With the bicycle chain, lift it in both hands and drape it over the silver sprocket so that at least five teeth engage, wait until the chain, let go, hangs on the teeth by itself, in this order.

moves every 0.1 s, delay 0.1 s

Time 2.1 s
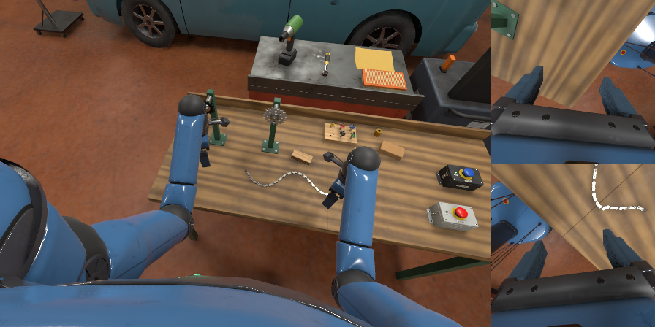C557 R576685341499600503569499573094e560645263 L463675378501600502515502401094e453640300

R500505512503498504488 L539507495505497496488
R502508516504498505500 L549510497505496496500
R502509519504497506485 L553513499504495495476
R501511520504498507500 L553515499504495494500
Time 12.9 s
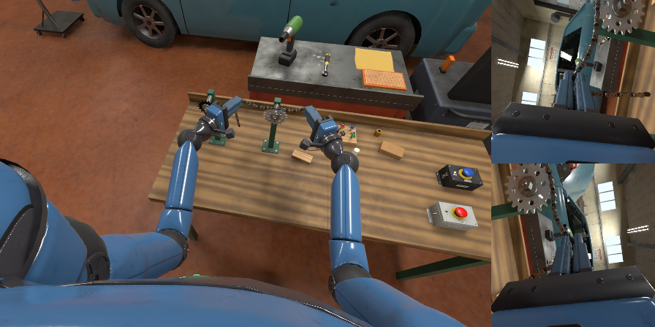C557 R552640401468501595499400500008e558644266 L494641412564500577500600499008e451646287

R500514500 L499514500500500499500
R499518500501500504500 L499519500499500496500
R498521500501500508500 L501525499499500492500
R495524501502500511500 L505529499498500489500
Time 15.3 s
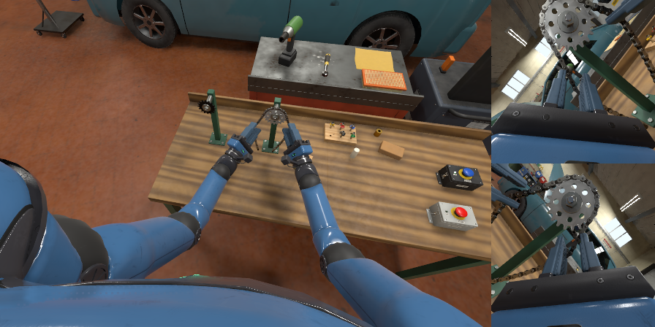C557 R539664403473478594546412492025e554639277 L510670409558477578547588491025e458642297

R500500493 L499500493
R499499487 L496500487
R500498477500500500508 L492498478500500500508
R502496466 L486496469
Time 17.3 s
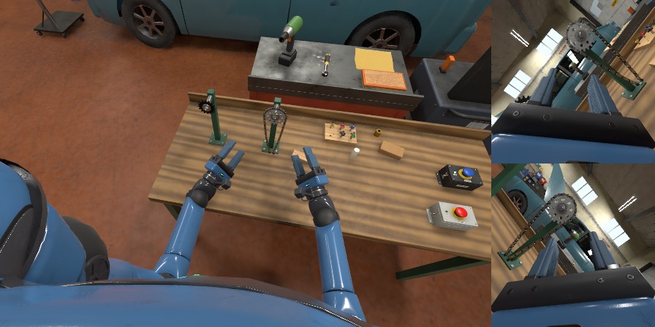C557 R546660371473478594546412492053e554649240 L492667381558477578546588491052e449649262

hold
hold
hold
hold
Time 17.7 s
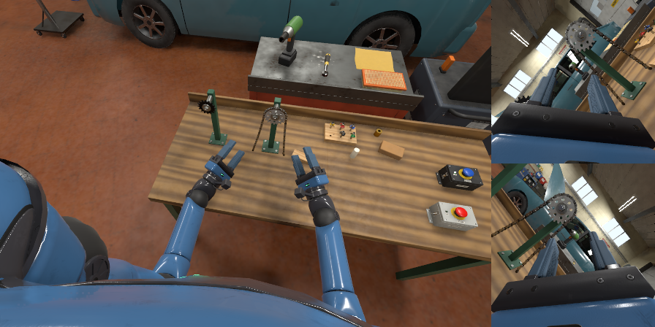C557 R546660371473478594546412492053e554649240 L492667381558477578546588491052e449649262

hold
hold
hold
hold
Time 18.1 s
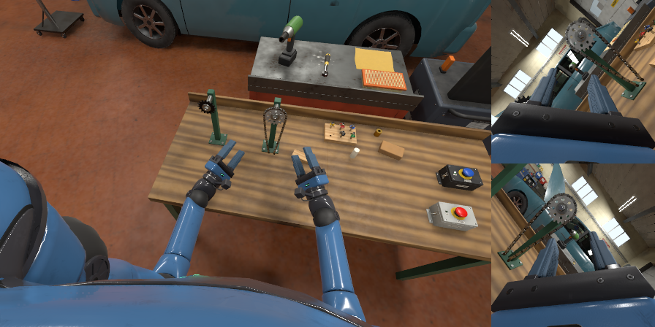C557 R546660371473478594546412492053e554649240 L492667381558477578546588491052e449649262

hold
hold
hold
hold
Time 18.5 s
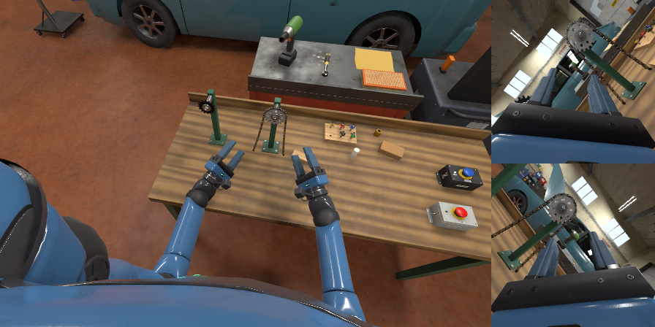C557 R546660371473478594546412492053e554649240 L492667381558477578546588491052e449649262

hold
hold
hold
hold
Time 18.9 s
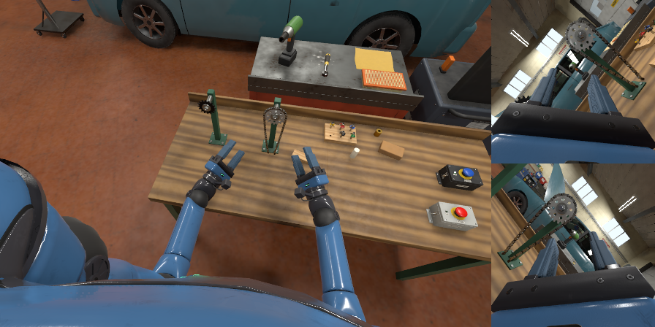C557 R546660371473478594546412492053e554649240 L492667381558477578546588491052e449649262

hold
hold
hold
hold
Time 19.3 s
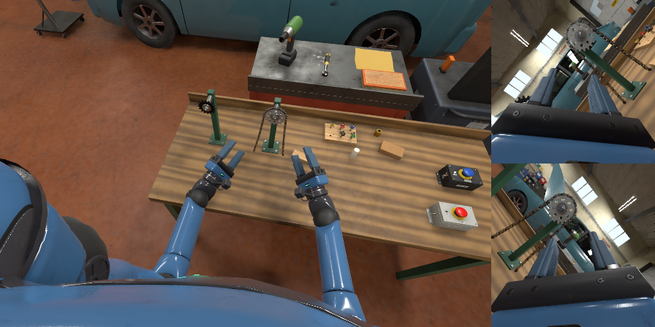C557 R546660371473478594546412492053e554649240 L492667381558477578546588491052e449649262

hold
hold
hold
hold
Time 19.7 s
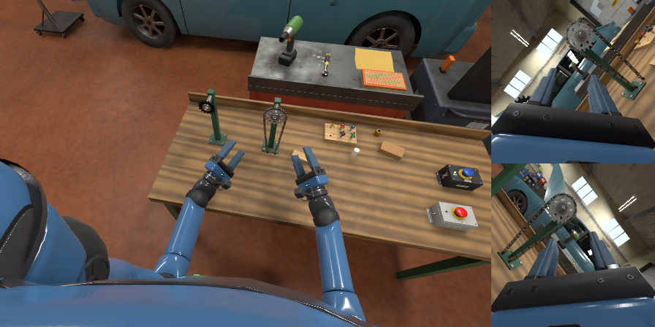C557 R546660371473478594546412492053e554649240 L492667381558477578546588491052e449649262

hold
hold
hold
hold
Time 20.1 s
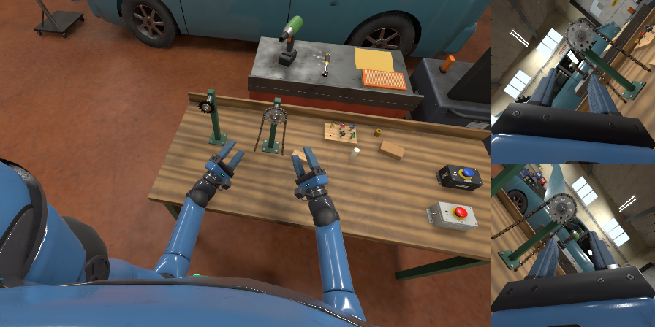C557 R546660371473478594546412492053e554649240 L492667381558477578546588491052e449649262

hold
hold
hold
hold
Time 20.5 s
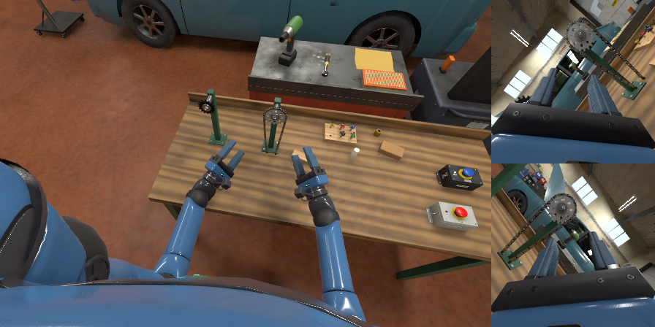C557 R546660371473478594546412492053e554649240 L492667381558477578546588491052e449649262

hold
hold
hold
hold
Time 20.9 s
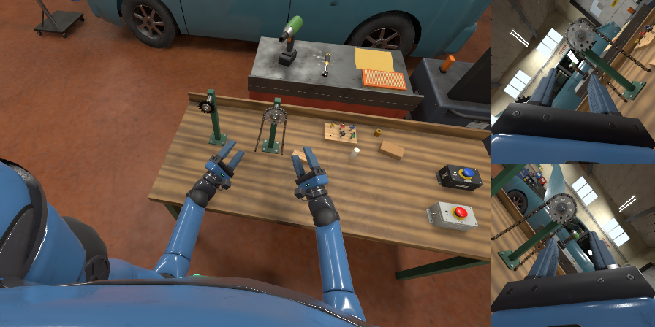C557 R546660371473478594546412492053e554649240 L492667381558477578546588491052e449649262

hold
hold
hold
hold
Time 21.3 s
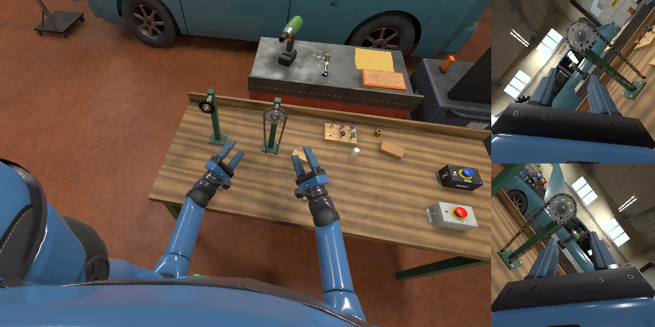C557 R546660371473478594546412492053e554649240 L492667381558477578546588491052e449649262

hold
hold
hold
hold
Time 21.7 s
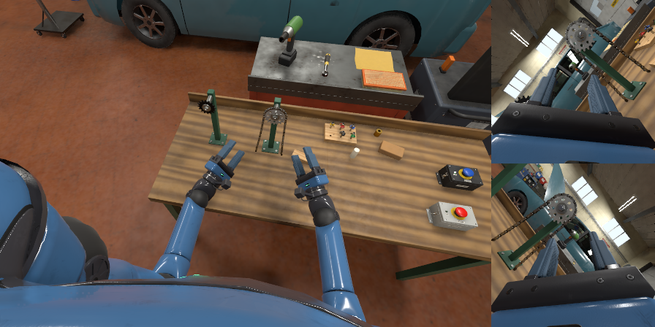C557 R546660371473478594546412492053e554649240 L492667381558477578546588491052e449649262

hold
hold
hold
hold
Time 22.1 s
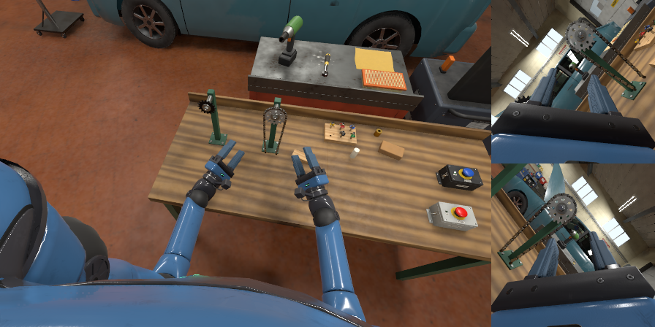C557 R546660371473478594546412492053e554649240 L492667381558477578546588491052e449649262

hold
hold
hold
hold
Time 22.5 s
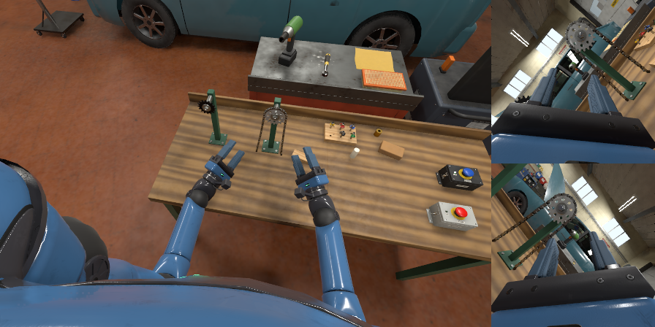C557 R546660371473478594546412492053e554649240 L492667381558477578546588491052e449649262

hold
hold
hold
hold
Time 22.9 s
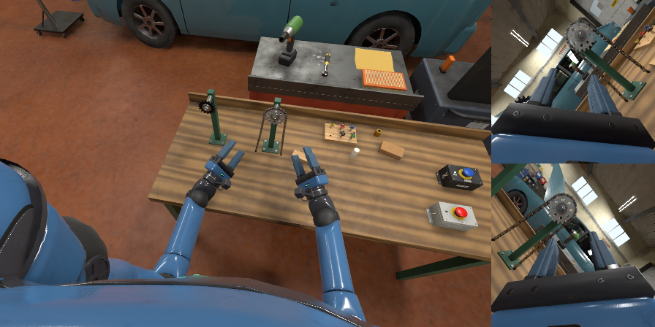C557 R546660371473478594546412492053e554649240 L492667381558477578546588491052e449649262

hold
hold
hold
hold
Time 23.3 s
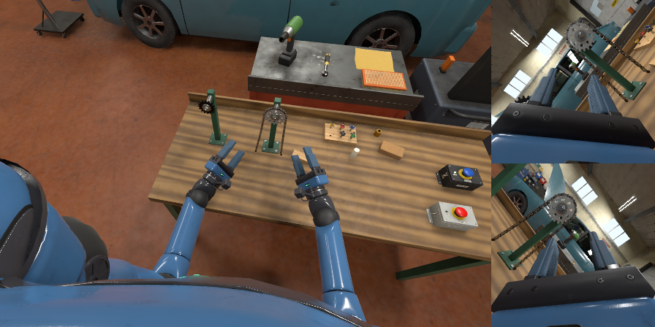C557 R546660371473478594546412492053e554649240 L492667381558477578546588491052e449649262

hold
hold
hold
hold
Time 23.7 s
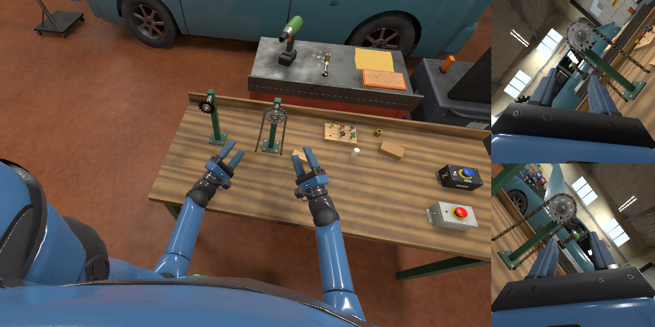C557 R546660371473478594546412492053e554649240 L492667381558477578546588491052e449649262

hold
hold
hold
hold
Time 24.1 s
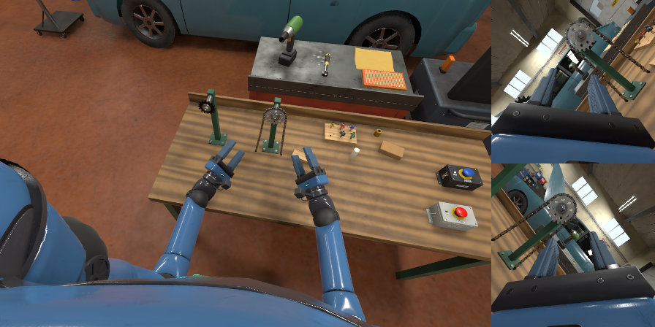C557 R546660371473478594546412492053e554649240 L492667381558477578546588491052e449649262

hold
hold
hold
hold
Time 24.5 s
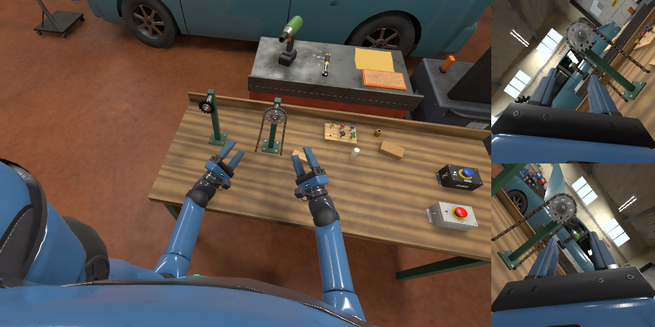C557 R546660371473478594546412492053e554649240 L492667381558477578546588491052e449649262

hold
hold
hold
hold
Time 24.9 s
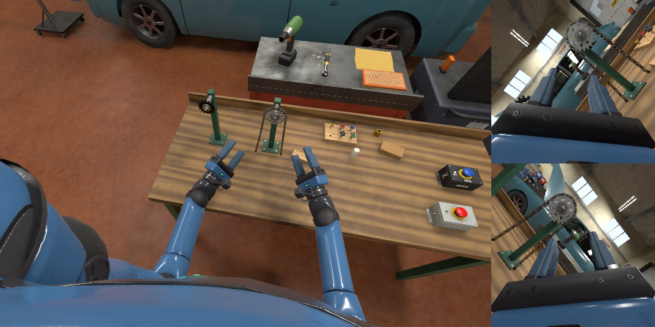C557 R546660371473478594546412492053e554649240 L492667381558477578546588491052e449649262

hold
hold
hold
hold
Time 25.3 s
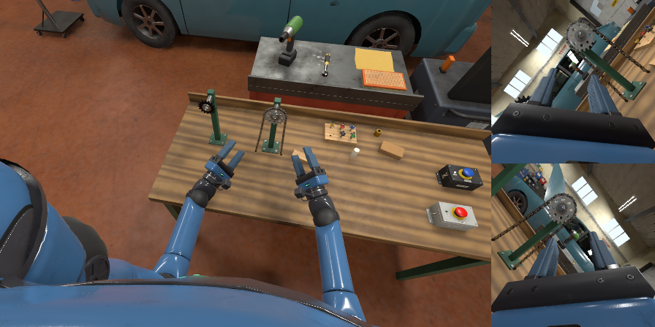C557 R546660371473478594546412492053e554649240 L492667381558477578546588491052e449649262

done
